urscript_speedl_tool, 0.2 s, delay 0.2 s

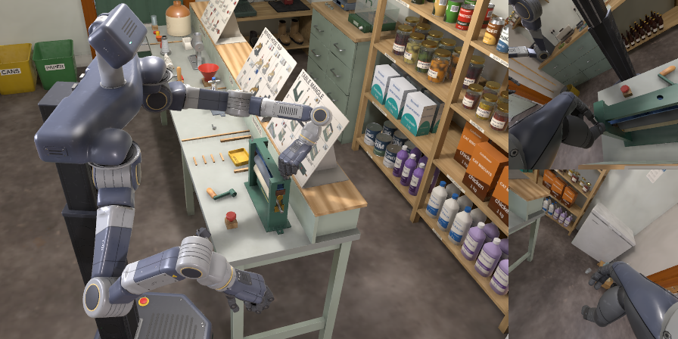R 5 922 677, 0 100 0, 98 0 20, 40, tips 15 20 124, 23 74 125, 6 75 125, -10 40 66, -21 39 59. L 139 1001 1279, 0 100 -1, 82 0 58, 0, tips 27 -39 122, 16 -57 125, 7 -45 62, -10 -43 56, -22 -41 51. Base. Camera 1243, 1 61 79, 100 -2 0

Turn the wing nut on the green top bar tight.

speedl(in_tool([0.000, 0.000, 0.000, 0.00, 0.00, 0.00]), a=5) # right
rq_move(149) # right
set_thumb([0.000, 0.000, 0.000]) # right
set_index([0.000, 0.000, 0.000]) # right
set_middle([0.000, 0.000, 0.000]) # right
set_ring([0.000, 0.000, 0.000]) # right
set_little([0.000, 0.000, 0.000]) # right
speedl(in_tool([-0.004, 0.002, 0.000, 0.03, -0.03, 0.78]), a=5) # left
rq_move(255) # left
set_thumb([-0.010, 0.000, -0.005]) # left
set_index([-0.005, 0.002, -0.006]) # left
set_middle([0.000, 0.000, 0.000]) # left
set_ring([0.000, 0.000, 0.000]) # left
set_little([0.000, 0.000, 0.000]) # left
set_base([0.000, 0.000, 0.00])
